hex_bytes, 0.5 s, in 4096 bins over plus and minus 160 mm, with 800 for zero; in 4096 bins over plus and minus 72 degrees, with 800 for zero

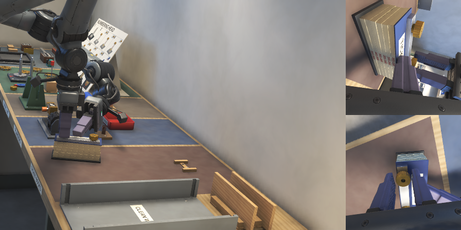R -231 495 1393, 0 100 0, -26 0 97, 31. L -197 510 1444, -24 33 -91, -8 -94 -32, 0. Base. Camera 577, 4 28 96, 99 -15 0

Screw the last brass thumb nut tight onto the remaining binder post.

800800800800800800FEB800800800800800800FFF800800800
